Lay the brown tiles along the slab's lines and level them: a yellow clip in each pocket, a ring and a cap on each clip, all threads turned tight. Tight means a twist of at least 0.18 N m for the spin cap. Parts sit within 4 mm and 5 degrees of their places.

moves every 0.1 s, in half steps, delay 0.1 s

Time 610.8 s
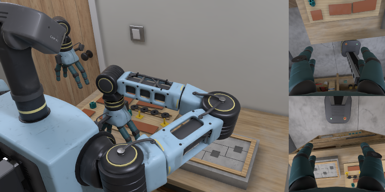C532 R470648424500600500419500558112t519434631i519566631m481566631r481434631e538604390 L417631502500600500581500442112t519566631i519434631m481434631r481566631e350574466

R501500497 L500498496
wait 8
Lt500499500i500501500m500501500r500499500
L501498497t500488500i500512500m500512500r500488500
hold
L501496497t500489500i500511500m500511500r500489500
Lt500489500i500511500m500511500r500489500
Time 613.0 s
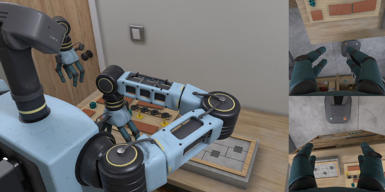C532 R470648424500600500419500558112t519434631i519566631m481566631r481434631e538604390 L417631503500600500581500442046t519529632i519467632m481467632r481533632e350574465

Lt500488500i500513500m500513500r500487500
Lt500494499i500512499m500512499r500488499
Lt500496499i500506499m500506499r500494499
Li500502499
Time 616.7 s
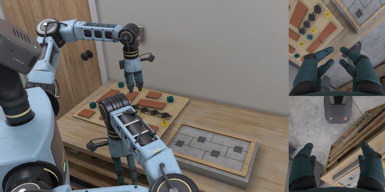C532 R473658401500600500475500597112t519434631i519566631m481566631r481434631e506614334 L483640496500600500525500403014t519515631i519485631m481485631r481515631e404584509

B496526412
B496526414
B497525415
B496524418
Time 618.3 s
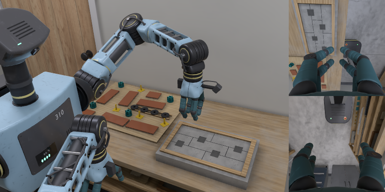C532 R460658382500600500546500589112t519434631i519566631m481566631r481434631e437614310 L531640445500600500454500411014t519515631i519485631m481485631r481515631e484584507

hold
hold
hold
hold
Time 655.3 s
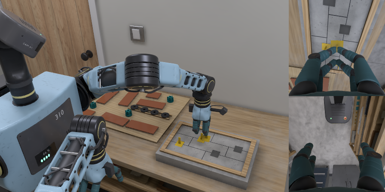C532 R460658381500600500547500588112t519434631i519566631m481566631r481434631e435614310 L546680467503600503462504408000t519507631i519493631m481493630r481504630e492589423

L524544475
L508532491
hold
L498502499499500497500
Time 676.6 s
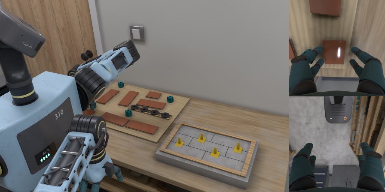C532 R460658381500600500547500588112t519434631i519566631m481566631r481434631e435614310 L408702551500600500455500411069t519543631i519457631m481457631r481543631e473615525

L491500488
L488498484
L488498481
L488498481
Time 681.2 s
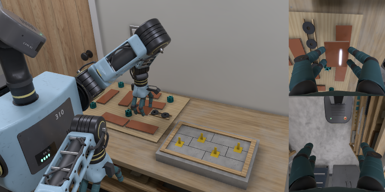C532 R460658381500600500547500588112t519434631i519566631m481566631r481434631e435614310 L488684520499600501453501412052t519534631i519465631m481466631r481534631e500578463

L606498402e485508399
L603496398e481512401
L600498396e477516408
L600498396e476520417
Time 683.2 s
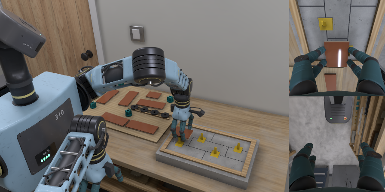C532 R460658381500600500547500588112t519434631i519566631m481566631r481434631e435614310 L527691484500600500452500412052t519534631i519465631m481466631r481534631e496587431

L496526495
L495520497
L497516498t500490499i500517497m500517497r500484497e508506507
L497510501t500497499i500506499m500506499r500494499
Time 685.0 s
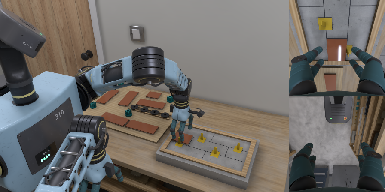C532 R460658381500600500547500588112t519434631i519566631m481566631r481434631e435614310 L526689483501600501452501412070t519543631i519457631m481458631r481542631e496586431

L446484584499534502500e517472563
L435492604500542500500e522474585
L429498611502546501500e524478595
L426500612502548501500
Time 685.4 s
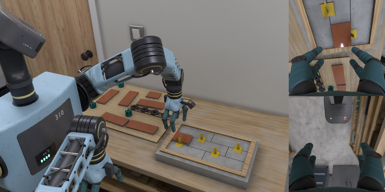C532 R460658381500600500547500588112t519434631i519566631m481566631r481434631e435614310 L520684492501600500441500420070t519543631i519457631m481457631r481543631e497581439

L424500611502548501500
L426498612502548501500
L425498614502548501500
L425498614502548501500e498498612
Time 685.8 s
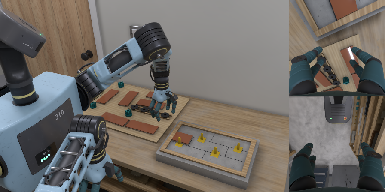C532 R460658381500600500547500588112t519434631i519566631m481566631r481434631e435614310 L507684514501600499419501442070t519543631i519457631m481457631r481543631e500578457

L425498614502548501500e490500612
L425498614502548501500e483504608
L425498614502548501500
L425498614502548501500
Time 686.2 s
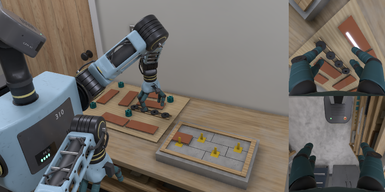C532 R460658381500600500547500588112t519434631i519566631m481566631r481434631e435614310 L496684530501600499407500463070t519543631i519457631m481457631r481543631e498578477

L426498612503548499500
L428498613503548499500
L427498615504548500500
L427498615503548502500
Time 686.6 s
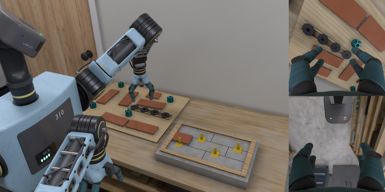C532 R460658381500600500547500588112t519434631i519566631m481566631r481434631e435614310 L483684551501600499400501494070t519543631i519457631m481457631r481543631e494581493

L425498614503548502500e457542586
L428500613503548499500
L433510604503544499500
L441524590503536499500
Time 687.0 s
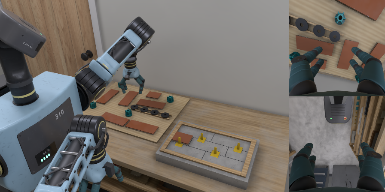C532 R460658381500600500547500588112t519434631i519566631m481566631r481434631e435614310 L470684570500600499402500521070t519543631i519457631m481457631r481543631e487589508

L458540564503524499500
L476550537
L491538516
L497520505
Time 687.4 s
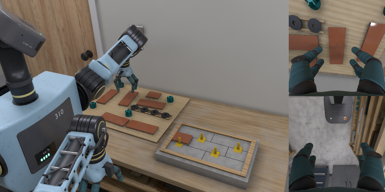C532 R460658382500600500547500588112t519434631i519566631m481566631r481434631e435614310 L462690583500600499407500538070t519543631i519457631m481457631r481543631e481599518

hold
hold
hold
hold
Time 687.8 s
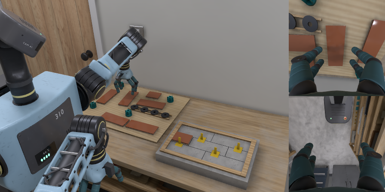C532 R460658381500600500547500588112t519434631i519566631m481566631r481434631e435614310 L462693583500600500407500538070t519543631i519457631m481457631r481543631e480601519

L503514499
L506530501
L506542501
L503546502
L501544498
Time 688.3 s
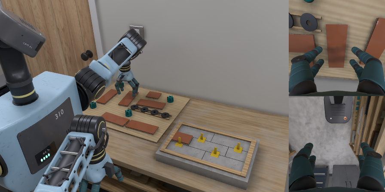C532 R460658381500600500547500588112t519434631i519566631m481566631r481434631e435614310 L463696584500600500407500538070t519543631i519457631m481457631r481543631e480603520

L498540499
L498526499
hold
hold
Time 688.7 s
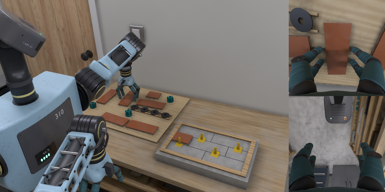C532 R460658381500600500547500588112t519434631i519566631m481566631r481434631e435614310 L463704584500600500407500538070t519543631i519457631m481457631r481543631e478607521

Lt500493500i500506500m500506500r500494500
Lt500487500i500512500m500512500r500488500
Li500512500m500512500r500488500
Lt500496500i500507500m500507500r500493500
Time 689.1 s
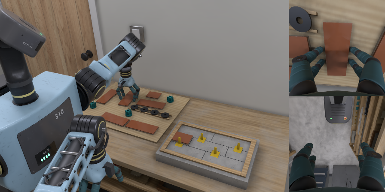C532 R460658381500600500547500588112t519434631i519566631m481566631r481434631e435614310 L463704584500600500407500538060t519537631i519461631m481462631r481538631e478607522

Lt500492499i500514498m500515498r500486498
Lt500485497i500525494m500525494r500477494
Lt500483496i500527493m500527493r500474493
hold
Li500525494r500475494
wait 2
L497472498
L499444497
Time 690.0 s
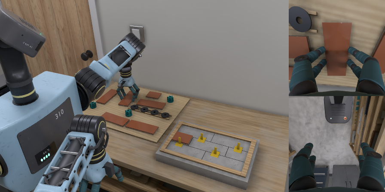C532 R460658381500600500547500588112t519434631i519566631m481566631r481434631e435614310 L463704584500600500407500538052t519534630i519465631m481466631r481534631e478607522

L502408492
L512390479499498502500
L533404452499488502500
L553432424499474502500
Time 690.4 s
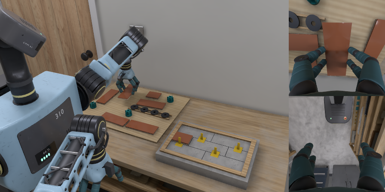C532 R460658382500600500547500588112t519434631i519566631m481566631r481434631e435614310 L465690582500600500407500537052t519534630i519465631m481466631r481534631e481600518

L571466402500464500500
L578484393498458499500
L580494389498458499500
L580498389498458499500
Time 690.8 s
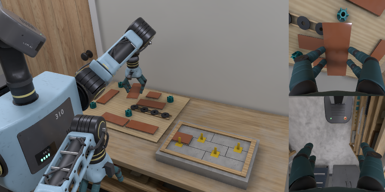C532 R460658381500600500547500588112t519434631i519566631m481566631r481434631e435614310 L477684567500600501402500518052t519534630i519465631m481466631r481534631e489588506

L581500388498458499500
L581500388498458499500
L580498387498458499500
L580498387498456499500
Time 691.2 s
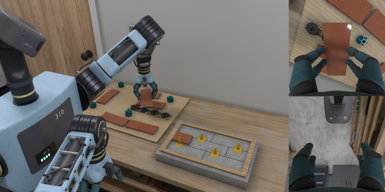C532 R460658381500600500547500588112t519434631i519566631m481566631r481434631e435614310 L489684551500600501400500497052t519534630i519465631m481466631r481534631e497583490

L579498388498456499500
L580498389497458498500e519498400
L580498389497458498500e512500400
L581498388498458499500e505504399
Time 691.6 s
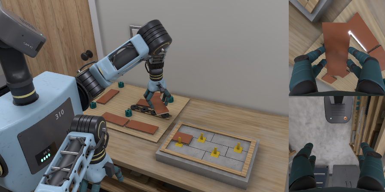C532 R460658381500600500547500588112t519434631i519566631m481566631r481434631e435614310 L505684530500600501405500469052t519534630i519465631m481466631r481534631e502581472

L580498389498458499500
L580498389498458499500
L580498389498458499500
L581498388498458499500e490522409
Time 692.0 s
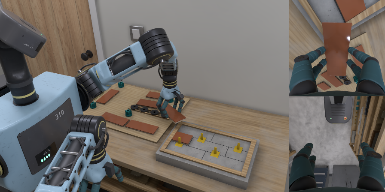C532 R460658381500600500547500588112t519434631i519566631m481566631r481434631e435614310 L519684512500600501415500447052t519534630i519465631m481466631r481534631e502583455

L580498389498458499500
L580498389499458497500
L580498389499458497500
L580498389499458497500e483532434
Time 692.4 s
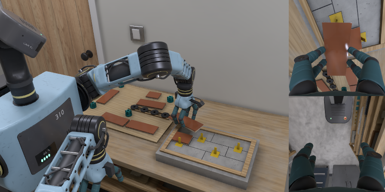C532 R460658381500600500547500588112t519434631i519566631m481566631r481434631e435614310 L531684496500600501429500430052t519534630i519465631m481466631r481534631e501587440

L579496388498458499500e485532445
L576498394498460499500e488532456
L562504413498468499500e493530468
L546512437499476497500
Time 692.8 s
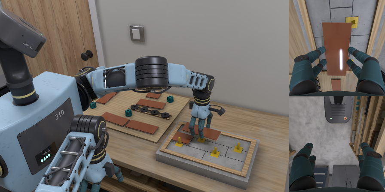C532 R460658381500600500547500588112t519434631i519566631m481566631r481434631e435614310 L546685476500600501450500413052t519534630i519465631m481466631r481534631e498592429

L526510464499486497500
hold
L501498494
hold
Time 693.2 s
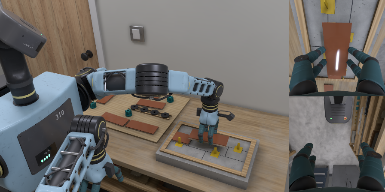C532 R460658381500600500547500588112t519434631i519566631m481566631r481434631e435614310 L551687470500600501458501409052t519534630i519465631m481466631r481534631e498596427

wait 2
L497510501503500499500
L497524501504502500500
L496534500504506500500
L498534499503508499500
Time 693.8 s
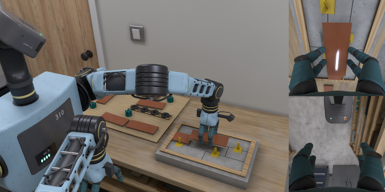C532 R460658381500600500547500588112t519434631i519566631m481566631r481434631e435614310 L551688470500600502457502410052t519534630i519465631m481466631r481534631e498597426

L497530501500508500500
L497524501500508500500
L496520500
L496518500t500488498i500519496m500520496r500481496
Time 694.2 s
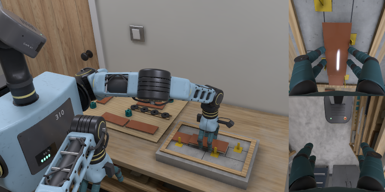C532 R460658381500600500547500588112t519434631i519566631m481566631r481434631e435614310 L551694470500600502453502412052t519534630i519465631m481466631r481534631e499601426

Lt500496499i500507499m500507499r500494499
Lt500501500i500499500m500499500r500501500
L498498499t500503500i500497500m500497500r500503500
Lt500505500i500495500m500495500r500505500
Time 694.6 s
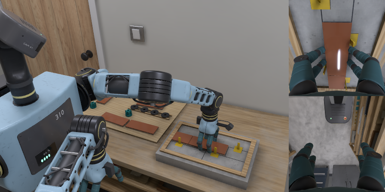C532 R460658381500600500547500588112t519434631i519566631m481566631r481434631e435614310 L551697470500600503452502412054t519535630i519464631m481464631r481535631e500602427

Lt500506500i500494500m500494500r500506500
Li500496500m500496500
Lt500502501i500498500m500498500r500503500
Lr500501500
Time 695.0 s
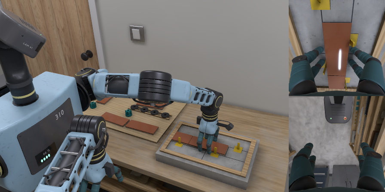C532 R460658381500600500547500588112t519434631i519566631m481566631r481434631e435614310 L551696470500600503452502412065t519541630i519459631m481459631r481540631e500602427

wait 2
L497478501t500502500i500498500m500498500r500502500
L497456501e490474497
L496438502e488464497
L492434509
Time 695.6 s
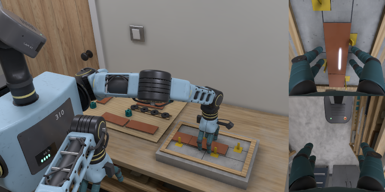C532 R460658381500600500547500588112t519434631i519566631m481566631r481434631e435614310 L551694470500600503452502412068t519542631i519458631m481458631r481542631e499601426

L481448537500498500500
L467466569
L452484602e520478546
L446494621500498500500e527480562
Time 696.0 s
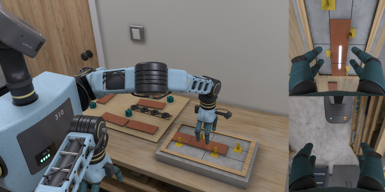C532 R460658381500600500547500588112t519434631i519566631m481566631r481434631e435614310 L549685474501600502453502412070t519543631i519457631m481457631r481543631e498595427

L441498630500498500500
L438498631500496500500
L437498632
L437498632e527496589
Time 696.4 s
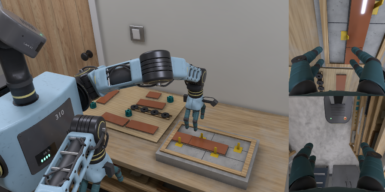C532 R460658381500600500547500588112t519434631i519566631m481566631r481434631e435614310 L540684495501600502454502411070t519543631i519457631m481457631r481543631e502591439

L438498631500498500500e524498597
L438498631e520502602
L438498631500496500500e515510601
L438500631e510514603
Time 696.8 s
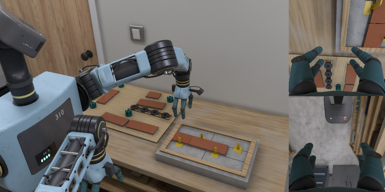C532 R460658381500600500547500588112t519434631i519566631m481566631r481434631e435614310 L530684517501600501455501411070t519543631i519457631m481457631r481543631e506591455

L438498631502496501500e503518606
L438498631e498522607
L438498631e490526610
L438498631500498500500e482530610
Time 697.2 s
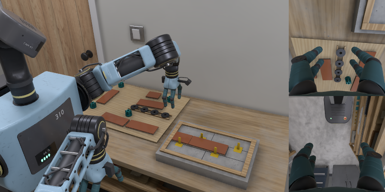C532 R460658381500600500547500588112t519434631i519566631m481566631r481434631e435614310 L520684539500600500457500410070t519543631i519457631m481457631r481543631e507593473

L438498631500496500500e472532611
L438498631
L440498632
L441500630501498498500
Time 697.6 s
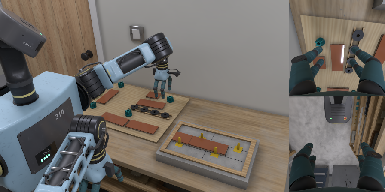C532 R460658381500600500547500588112t519434631i519566631m481566631r481434631e435614310 L509684562500600500458499409070t519543631i519457631m481457631r481543631e503598492

L443510622
L449524607501498498500
L463540576
L479550544503498499500
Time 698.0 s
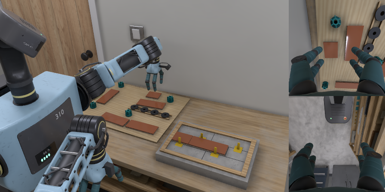C532 R460658381500600500547500588112t519434631i519566631m481566631r481434631e435614310 L500686582499600499459499409070t519543631i519457631m481457631r481543631e493608510

L492538518
hold
hold
hold
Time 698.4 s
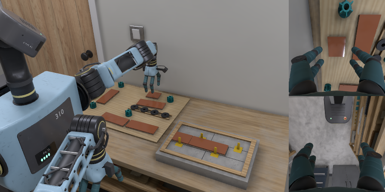C532 R460658381500600500547500588112t519434631i519566631m481566631r481434631e435614310 L497693588499600500460499408070t519543631i519457631m481457631r481543631e487613516

hold
L501514498
L501530498
L502542497
